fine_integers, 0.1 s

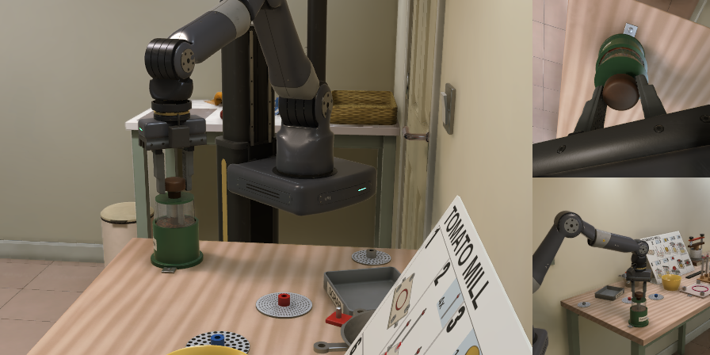R 260 -514 143, -1 0 -100, 24 97 0, 39. Camera 1266 -1151 477, -74 62 -26, 65 76 0
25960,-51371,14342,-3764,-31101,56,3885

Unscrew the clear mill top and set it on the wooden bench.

25921,-51372,14369,3742,-31160,-36,0
